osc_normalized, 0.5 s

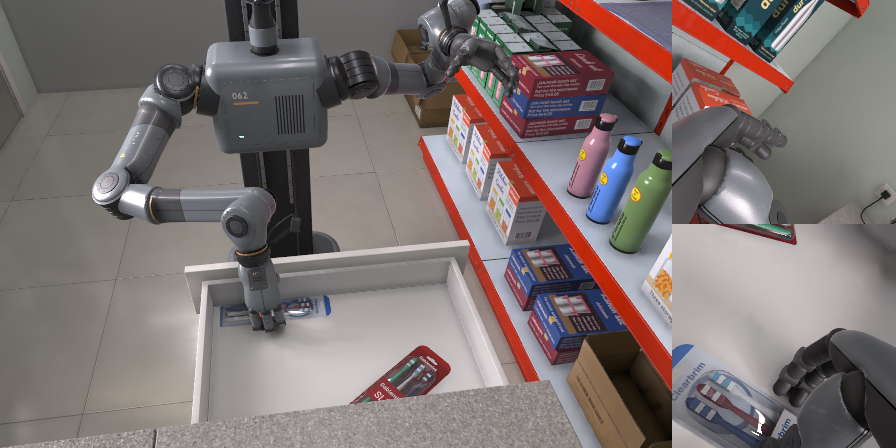R 571 -24 28, -32 9 -94, 95 2 -32, 39, tips 17 20 123, 26 75 125, 6 75 124, -15 76 121. L 363 417 412, 92 -35 -17, -35 -94 1, 96, tips 17 13 122, 29 -106 124, 6 -107 125, -18 -107 121. Camera 1273 8 863, -75 10 -66, 13 99 0

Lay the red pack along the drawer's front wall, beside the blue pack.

[0.051, -0.006, 0.226, 0.083, -0.057, -0.058, 0.24, 0.001, 0.007, 0.002, 0.000, -0.010, 0.000, 0.000, -0.006, 0.000, -0.001, -0.006, 0.000, 0.248, -0.128, -0.184, 0.135, 0.183, -0.084, -1.00, 0.001, -0.006, 0.004, -0.001, 0.007, 0.004, 0.000, 0.013, 0.000, 0.000, 0.006, 0.000]
